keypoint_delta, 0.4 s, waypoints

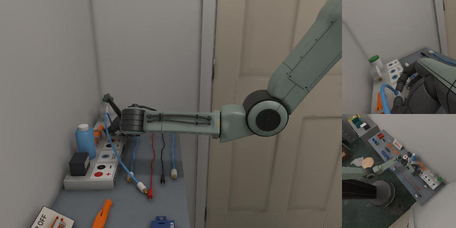R -212 416 894, -72 57 41, 52 4 86, 1, tips 23 41 128, 29 69 131, 8 54 76, -14 52 67. Base. Camera 467, 0 37 93, 100 0 0

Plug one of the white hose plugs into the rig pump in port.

R501510501502500505498500497t504526485i500477484m500500500r500500501 B500500500
